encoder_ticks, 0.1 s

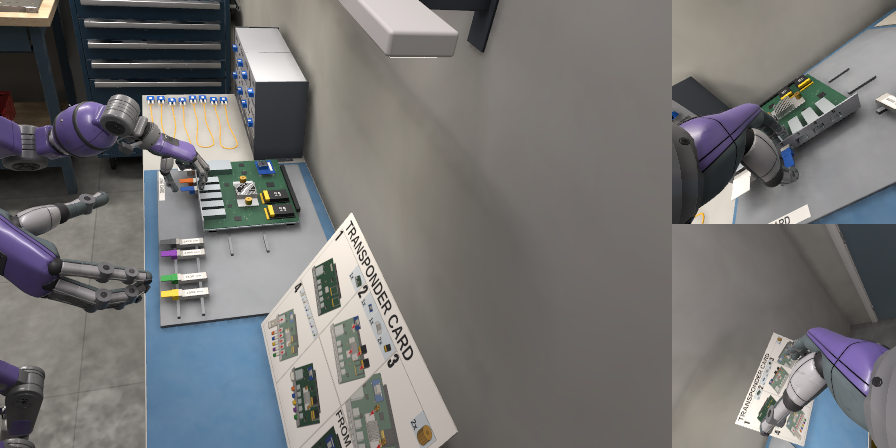R joints 39 75 41 139 -115 95 -42, 421 -356 414, 86 43 -26, 35 -89 -30, 96, tips 15 -12 123, 21 106 124, 4 106 125, -13 107 122. L joints 40 40 -8 121 30 -83 27, 510 267 53, 12 0 -99, -99 -1 -12, 45, tips 16 -20 124, 24 -80 125, 6 -80 126, -10 -40 66. Torso joints 439. Base. Camera 487 -845 815, 28 74 -61, 96 -27 11
2486,2898,2511,3628,744,3131,1566,96,15,-12,123,21,106,124,4,106,125,-13,107,122,2504,2508,1954,3430,2385,1106,2350,45,16,-20,124,24,-80,125,6,-80,126,-10,-40,66,439,0,0,2048

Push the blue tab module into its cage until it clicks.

2487,2898,2512,3628,745,3132,1566,96,15,-12,123,21,106,124,4,106,125,-13,107,122,2499,2507,1953,3431,2382,1108,2351,56,14,-9,125,24,-78,125,6,-78,126,-10,-40,66,439,0,0,2048
